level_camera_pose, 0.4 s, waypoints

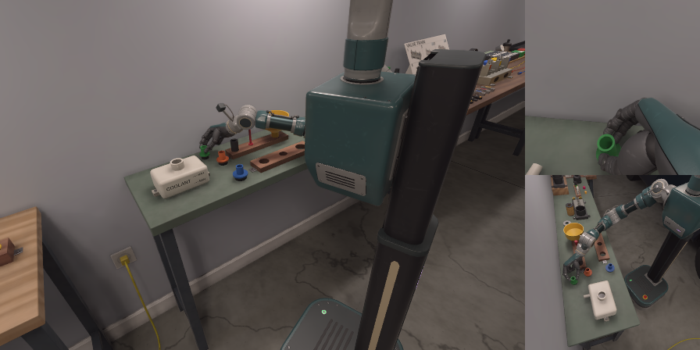R -261 525 1041, -62 70 -35, -49 0 87, 20, tips 15 27 125, 24 63 125, 6 61 125, -9 40 59, -21 40 54. Base. Camera 1389, -3 54 84, 100 6 0
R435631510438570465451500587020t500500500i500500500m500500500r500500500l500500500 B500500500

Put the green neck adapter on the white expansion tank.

R435624510438570465451500587005t501510497i499496499m500496498r500500499l500501498
